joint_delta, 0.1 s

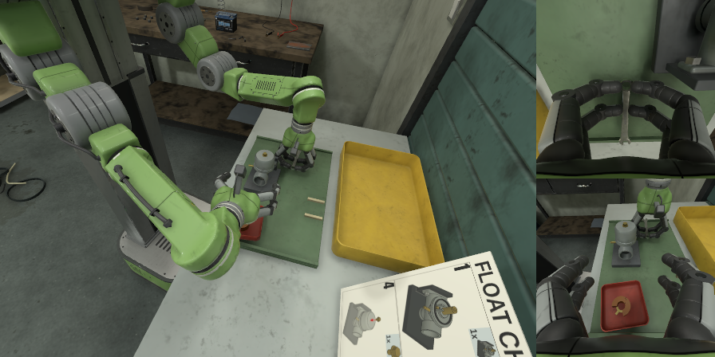R joints 16 -5 74 15 114 -145 38, 473 -109 137, -18 86 -47, 98 21 0, 101, tips 18 -59 146, 18 59 146, -18 59 147, -18 -59 147. L joints -8 -4 43 64 134 129 150, 506 134 24, 0 0 -100, -99 -13 0, 10, tips 19 13 129, 18 -12 129, -18 -11 128, -18 12 128. Torso joints 734. Base. Camera 657 -460 591, -26 64 -72, 90 43 7

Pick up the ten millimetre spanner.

R500500500500500500500501t500499500i500501500m500501500r500499500 L499499503500497504498490t500491494i500515491m500513492r500486492 B500500500
